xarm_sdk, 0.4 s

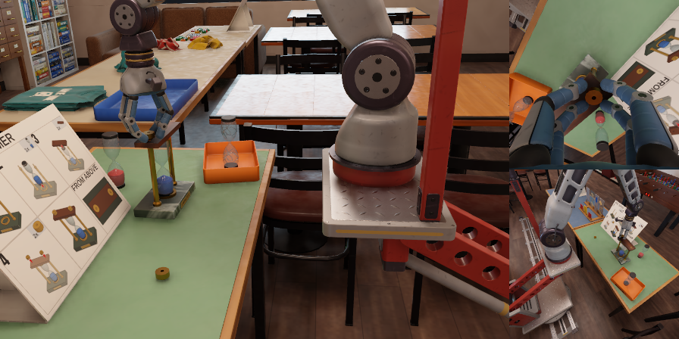R 741 -84 986, 0 0 -100, 75 66 0, 18, tips 19 -17 146, 18 17 147, -18 17 146, -18 -17 146. Base. Camera 369 939 1337, 12 -91 -39, -99 -12 -3
arm.set_servo_cartesian([741.4, -83.5, 985.6, 179.8, -0.1, 131.1])
arm.set_gripper_position(121)
arm.move_thumb(18.6, -16.9, 146.1)
arm.move_index(18.4, 17.1, 146.5)
arm.move_middle(-18.4, 16.6, 146.0)
arm.move_ring(-18.4, -17.0, 146.3)
base.move(0.0, 0.0, 0.0)

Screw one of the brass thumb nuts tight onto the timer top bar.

arm.set_servo_cartesian([741.6, -83.6, 985.5, 179.7, -0.1, 188.3])
arm.set_gripper_position(65)
arm.move_thumb(18.6, -12.9, 146.1)
arm.move_index(18.4, 12.1, 146.5)
arm.move_middle(-18.4, 12.6, 146.1)
arm.move_ring(-18.4, -13.0, 146.3)
base.move(0.0, 0.2, 0.0)
